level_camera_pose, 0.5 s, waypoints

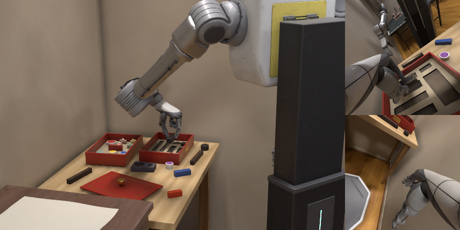R 455 753 1793, 11 99 -8, -76 13 63, 104, tips 9 -10 133, 25 112 135, 7 113 135, -11 113 131. L -15 645 1864, 4 100 -1, -96 4 27, 9, tips 16 -32 134, 17 -65 135, 7 -49 68, -12 -46 60. Base. Camera 1519, -1 29 96, 100 2 0
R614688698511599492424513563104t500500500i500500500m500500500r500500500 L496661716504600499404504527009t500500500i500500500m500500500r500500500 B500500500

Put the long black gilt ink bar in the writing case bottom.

L496670716503600499404504526000t501490498i502510497
